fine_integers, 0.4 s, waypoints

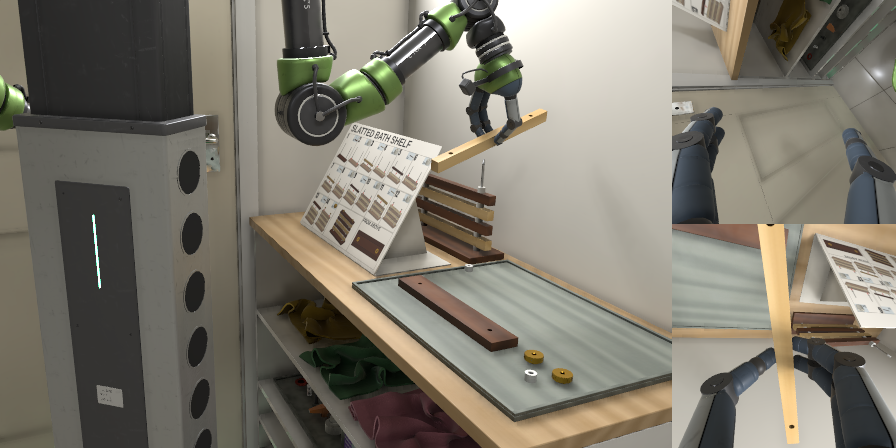R 295 -526 309, 33 2 -94, 55 81 21, 12, tips 0 -15 145, 12 15 147, -12 15 147. L 237 193 66, 76 -13 -64, -63 11 -77, 126, tips 0 75 145, 12 -74 147, -12 -74 147. Base. Camera -929 -583 475, 92 27 -28, 29 -96 2
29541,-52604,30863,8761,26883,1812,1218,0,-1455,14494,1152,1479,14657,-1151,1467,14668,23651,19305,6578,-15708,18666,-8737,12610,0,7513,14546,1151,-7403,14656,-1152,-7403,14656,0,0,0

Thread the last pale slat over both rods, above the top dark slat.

38790,-48644,31577,-50,29631,1748,56,0,298,13756,1151,-185,13962,-1151,-307,13888,23672,19302,6572,-15708,18666,-8737,12610,0,7519,14542,1152,-7410,14652,-1151,-7410,14652,-1,-2,-2
